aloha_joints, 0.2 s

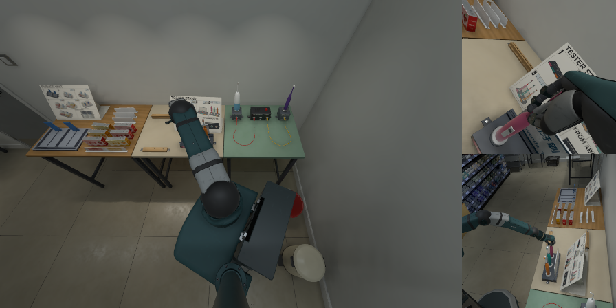R joints 37 76 60 7 7, 651 -429 218, 5 5 -100, 73 -68 1, 0, tips 15 39 123, 25 53 125, 4 51 124. Torso joints 937. Base. Head -64 57. Camera -31 112 1055, 24 -48 -84, -90 -44 0
[0.654, 1.319, 1.042, 0.127, 0.119, 0.00, 0.015, 0.039, 0.123, 0.025, 0.053, 0.125, 0.004, 0.051, 0.124, 0.937, 0.000, 0.000, 0.000, -1.114, 1.002]

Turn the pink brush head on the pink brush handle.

[0.651, 1.332, 1.027, 0.137, 0.078, 0.00, 0.018, 0.061, 0.113, 0.021, 0.041, 0.120, 0.005, 0.041, 0.118, 0.936, 0.000, 0.000, 0.000, -1.113, 1.002]
